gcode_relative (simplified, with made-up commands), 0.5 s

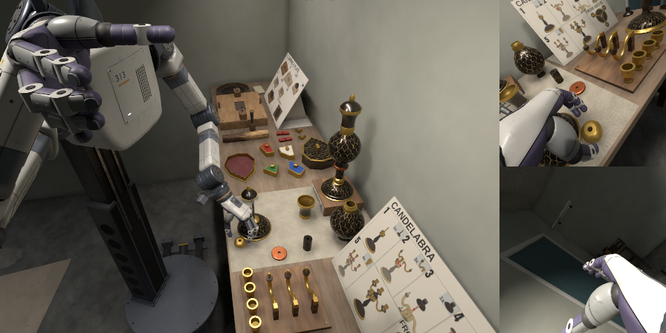R 492 -452 802, 100 -1 2, -1 -100 0, 96, tips 15 -12 123, 21 106 124, 4 106 125, -13 107 122, -28 104 102. L 400 -26 42, 5 -26 -96, -100 3 -6, 56, tips 15 -11 124, 24 -83 126, 6 -82 125, -9 -40 66, -22 -39 60. Base. Camera 665 -672 884, -25 75 -62, 96 28 -5

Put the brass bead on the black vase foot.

T2 G91 G1 X0.2 Y-3.5 Z-21.5 A1.4 B-0.1 C-3.7 S45.5
T2 M100 (thumb) 0.2 -1.4 -0.3
T2 M100 (index) -0.6 3.0 0.3
T2 M100 (middle) -0.1 0.9 -0.5
T2 M100 (ring) -0.2 -0.5 1.2
T2 M100 (little) 0.4 -0.6 1.2
